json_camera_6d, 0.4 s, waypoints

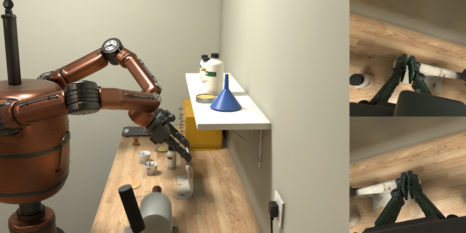R 49 164 1659, 71 67 21, 2 28 -96, 2. L 45 116 1818, 71 67 21, 2 28 -96, 7. Camera 811, -1 -96 -28
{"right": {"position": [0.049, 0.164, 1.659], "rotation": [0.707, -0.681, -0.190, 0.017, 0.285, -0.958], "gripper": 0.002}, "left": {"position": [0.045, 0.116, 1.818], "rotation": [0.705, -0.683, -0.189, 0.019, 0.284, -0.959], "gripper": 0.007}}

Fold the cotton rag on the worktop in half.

{"right": {"position": [0.103, 0.210, 1.673], "rotation": [0.675, -0.711, -0.197, 0.016, 0.280, -0.960], "gripper": 0.004}, "left": {"position": [0.100, 0.161, 1.833], "rotation": [0.673, -0.713, -0.195, 0.020, 0.281, -0.959], "gripper": 0.006}}
